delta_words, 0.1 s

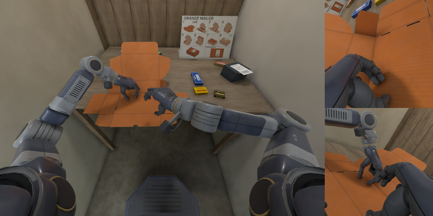R -43 342 304, -44 84 32, -49 -53 69, 57, tips 15 11 124, 24 83 125, 7 83 125, -10 40 66, -21 39 59. L -174 426 447, -1 100 0, -87 0 -49, 27, tips 15 -25 124, 23 -67 125, 6 -67 125, -10 -40 63, -21 -40 57. Base. Head 0 50. Camera 443, 0 76 65, 100 0 0

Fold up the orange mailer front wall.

R left 20 down 18 near 25 tipaway 3 ccw 4 tipleft 2 open 1t500500500i500500500m499499500r499500500l501500500 L down 11 tipaway 0 close 15t501495499i500501500m500500500r500499498l500499498 B500500500
